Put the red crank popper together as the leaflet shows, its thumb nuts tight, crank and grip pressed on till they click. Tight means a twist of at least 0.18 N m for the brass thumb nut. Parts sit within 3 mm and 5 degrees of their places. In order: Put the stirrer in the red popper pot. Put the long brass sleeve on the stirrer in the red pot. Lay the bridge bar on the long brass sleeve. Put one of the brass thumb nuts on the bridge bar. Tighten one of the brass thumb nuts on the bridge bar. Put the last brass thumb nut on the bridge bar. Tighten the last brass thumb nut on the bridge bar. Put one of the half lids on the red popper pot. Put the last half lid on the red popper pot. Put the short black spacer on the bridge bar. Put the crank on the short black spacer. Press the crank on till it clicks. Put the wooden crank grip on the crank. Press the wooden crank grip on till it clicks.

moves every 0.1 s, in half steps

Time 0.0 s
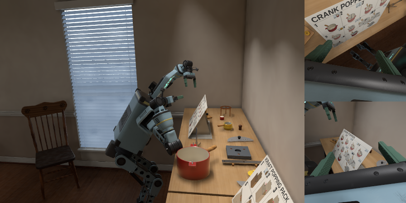C515 R536617682569508572569465437110e525680616 L580622791506590456425475439110e527620850

hold
R500496500 L500496500
R498486501e495488497 L498486501e503494497
R498474499e493476498 L498470499e505484495
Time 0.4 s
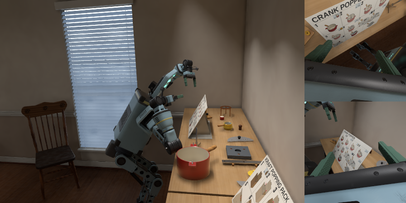C515 R536615682569507572569465437110e524679615 L580620791506590456424475439110e528620850

R498462499e491466498 L498460499e504472493
R498452501499500498500e488456495 L498452501e503462489
R498444501e483446492 L498442501501500498500e499454484
R499450498e488452495 L499448498e498458486
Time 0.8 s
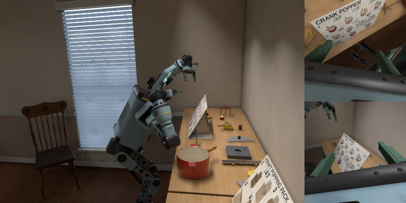C515 R536604682569507572569464437110e521669614 L579608791507590457424476439110e528611847

R499456498e493460498 L499456498e497460490
R500458500502500499500e496462499 L500458500e498460492
R498458501e496460499 L500458500e496460493
R498462501e496464501 L498460501e496462495
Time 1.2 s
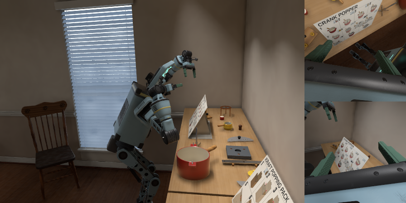C515 R535596682569507572569464437110e519660614 L579600791507590457424476439110e527602845

R500460500e496462501 L498458501e496460493
R500458500e496460501 L500458500e494458493
R499458498e497462503 L499460498e492458494
R500460500e497462503 L500460500e492456492
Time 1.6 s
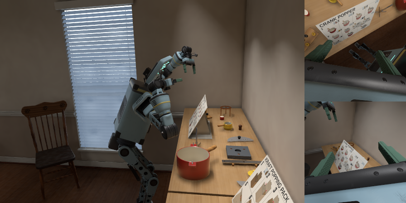C515 R535585682569506572569464437110e518651614 L579589791507590457424476439110e526593843

R500462500e495464504 L502462499e492460492
R502466499e495468505 L502466501e492462492
R504474501e498478509 L504476501e493468496
R507488502499500502500e498490509 L507494502499500502500e497484497
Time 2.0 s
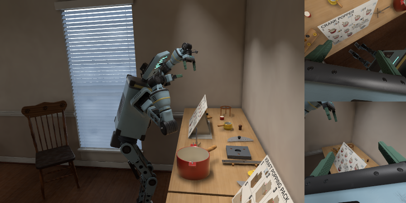C515 R536579682569507572569464437110e518645615 L579583791507590457424476439110e524585842

R507500502e497498505 L506502500
L504506501
hold
hold
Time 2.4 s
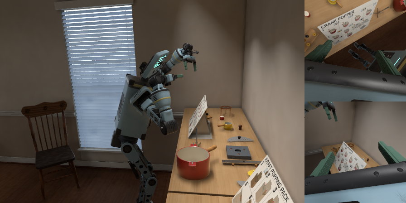C515 R537579683569508572569464437110e518645616 L580584791506590456425475439110e525585842

hold
L496498516500492494492
L495498535499484488481e473498553
L493496550498480484500e459504570
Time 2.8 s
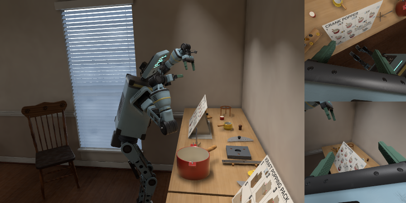C515 R537579682569508572569465437110e517645616 L580584796515589457428479434091e522585847

L491496555498478480487e461510569
L491496555498476478500e458516570
L492498554498476480489
L492496554498476480500
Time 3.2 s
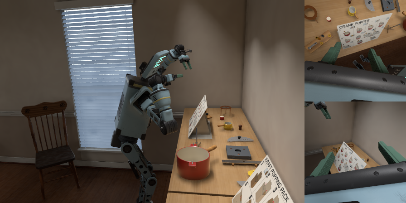C515 R536579683569508572569464437110e517645616 L578583808536584460439489422069e513588862

L493498556498476480489
L491496557496476480500
L491496557496476480489
L491496557498476480500
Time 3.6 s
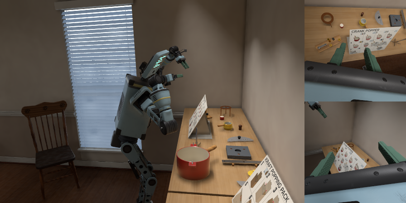C515 R536579683569508572569464437110e517645616 L576583821556576467453496412047e503592874

L491496555498476480494
L493496548499480482500
L494498537499484488500
L497498519500492494500
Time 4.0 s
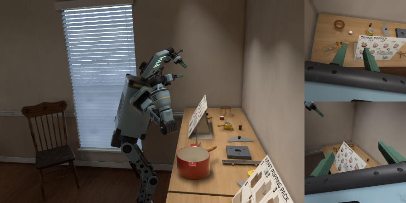C515 R536579683569508572569464437110e517645616 L575582830568569475466500406041e495596881

L500498506
L500500500500500500500
L500500500
hold
B499498495
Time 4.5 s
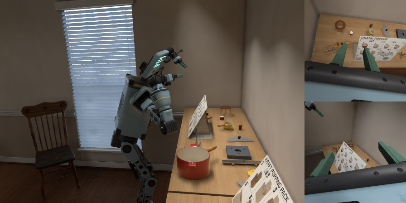C515 R536579683569508572569464437110e517645616 L575582830569568475466500406041e494596881

B498494485
B497489474
B496484464
B495481455
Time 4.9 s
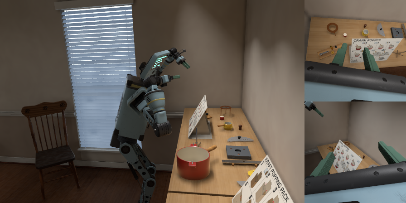C515 R530579670575508565563464431110e507645607 L581582814566569469458500409041e503596874

B493477446
B492474439
B491472433
B490470428
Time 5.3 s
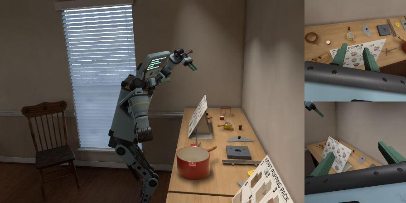C515 R512579646586508550549464420110e479645589 L590582777559569457441500419041e524596852

B490469424
B489468422
B489468422
B489468423
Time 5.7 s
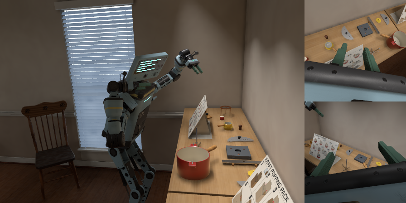C515 R483579621596508528529464411110e439645574 L590582730547569445424500435041e544596819

B490469425
B491470428
B491473434
B492475441
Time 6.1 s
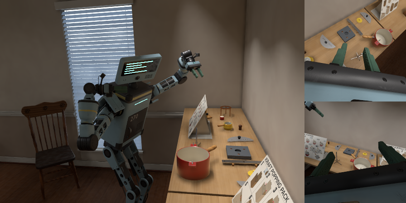C515 R453579605599508507509465407110e399645569 L581582689534569436412500453041e555596785

B494478449
B495482457
B496487466
B497491477
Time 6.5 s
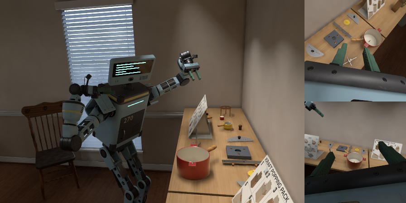C515 R435579600600508495498465407110e374645571 L572582667526569432407500464041e558596763

B498494487
hold
hold
hold
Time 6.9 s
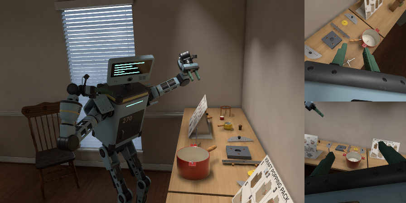C515 R433579599599508493496464407110e369645571 L571582665525569432406500465041e558596759

hold
hold
hold
L500532500
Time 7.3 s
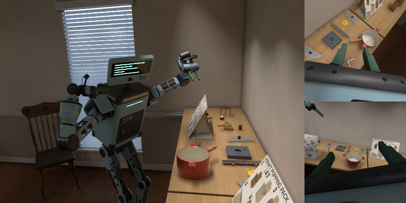C515 R433579599599508493496464407110e370645571 L571583665525568432406500465041e558596759

L501568498
L501590498
L499598497
L499604497
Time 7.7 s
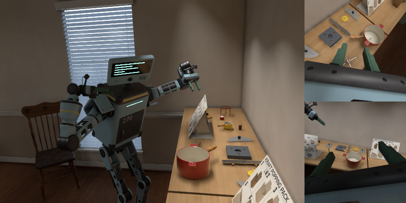C515 R433579599599508493496464407110e369645571 L571603664525568432406500465041e559606766

L499604497
L499606497500502500500e493536534
L499606497
L499604497
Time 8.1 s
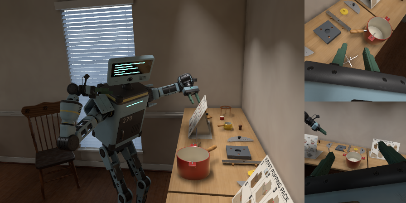C515 R433579599599508493496464407110e369645571 L570626664525568431406500466041e558615773

L499604497
L501604498
L499604497
L499600497
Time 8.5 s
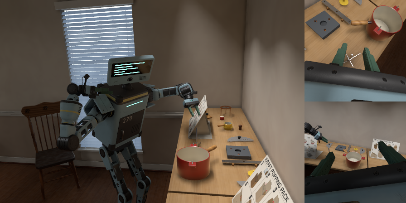C515 R433579599599508493496464407110e369645571 L570649663525568431406500466041e557623777

L499594497
L500580500e496520509
L500562500e498512505
L500532500
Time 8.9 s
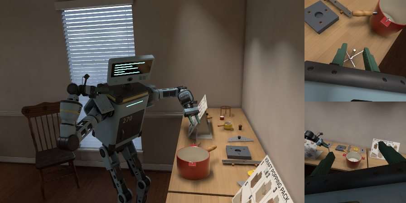C515 R433579599599508493496464407110e369645571 L570665663525568431406500466041e556628778

L500512500
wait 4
L502500501
hold
hold
hold
L503512488498502499500
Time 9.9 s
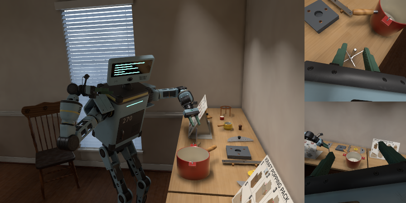C515 R433579599599508493496464407110e369645571 L570665663525568431406500466041e556629778

L503524479498504499500
L503532484
L501534494
L500536500
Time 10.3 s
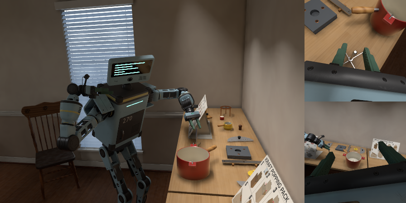C515 R433579599599508493496464407110e369645571 L570672660524568430405500468041e557632776

L499534502
L500522500
hold
hold
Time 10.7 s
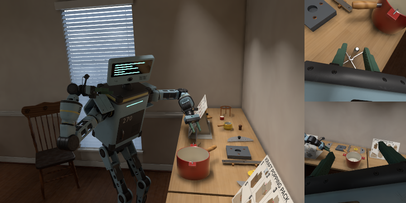C515 R433579599599508493496464407110e369645571 L570677660524568430405500468041e557633775

hold
L499500502500500500460
hold
L500500500
hold
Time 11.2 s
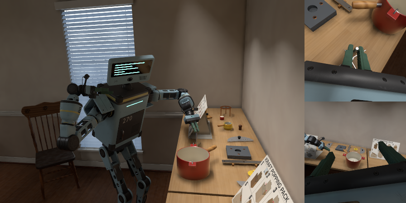C515 R433579599599508493496464407110e369645571 L570677661524568430405500468010e557633776

hold
hold
L500490500
L500472500
L500458500
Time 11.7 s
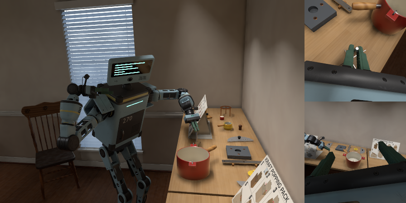C515 R433579599599508493496464407110e369645571 L570674660524568431405500468009e557633776

L500458500
L500468500
hold
L500496500
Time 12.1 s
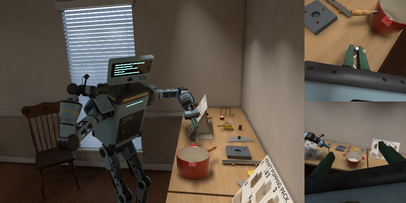C515 R433579599599508493496464407110e369645571 L570668661524568431405500468009e557631776

hold
hold
L500466500
L500430500e503470499
L499406497
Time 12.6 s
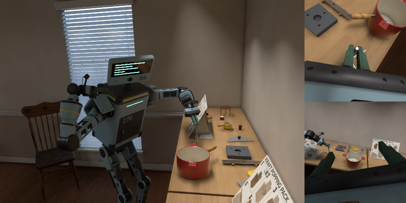C515 R433579599599508493496464407110e369645571 L570660660524568430405500468009e558628776

L497400492
L493400477500498500500
L490404458500494500500
L486422434498492499500e523462420
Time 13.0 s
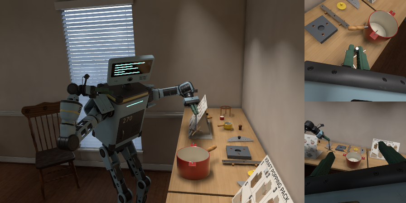C515 R433579600599508493496464407110e369645571 L569641657524568431406500467009e561621768

L482442417498490499500e520462406
L478466407498488499500
L477482400498486499500
L478494398500486500500
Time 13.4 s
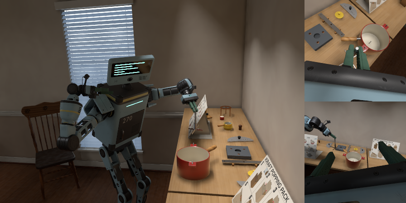C515 R433579599599508493496464407110e369645571 L565631639530568433409500459009e564614745

L478496398499486497500
L477498400499488497500e483482392
L475498399498488499500e474482392
L477498400498486499500e466486390
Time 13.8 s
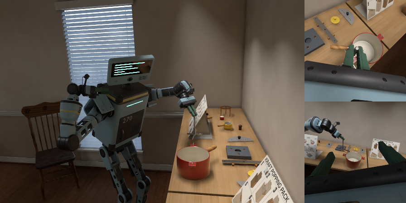C515 R433579599599508493496464407110e369645571 L559630613538568437414500449009e560610720

L478500398500486500500e458488393
L476498397498488499500e449488394
L477498400498488499500
L480512412498488499500
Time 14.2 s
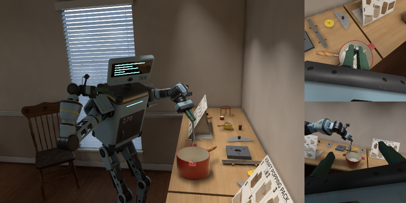C515 R433579599599508493496464407110e369644571 L554630591544568441419500441009e549608697

L485526430498490499500
L493544462
L500550489
L504534502
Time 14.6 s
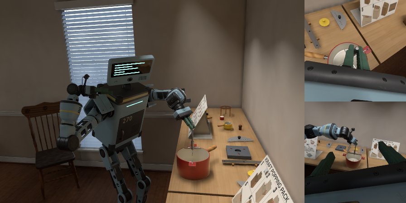C515 R433579599599508493496464407110e369645571 L552639581547567442422500437009e542612687

hold
hold
hold
L501504503
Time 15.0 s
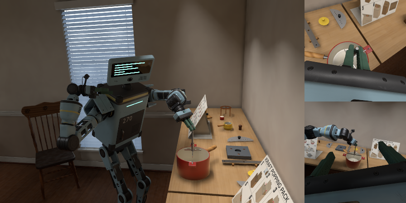C515 R433579599599508493496464407110e369645571 L552640581546567442422500437009e543613687

L502512505
L500532504
L499550502
L498566499
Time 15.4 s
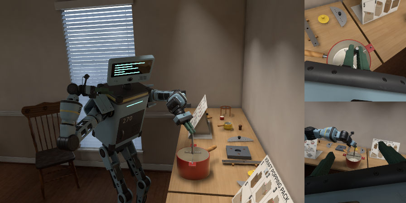C515 R433579599599508493496464407110e369645571 L552645582546567442422500437009e544616688

L500568500
L500564500
L500552500
L499530502
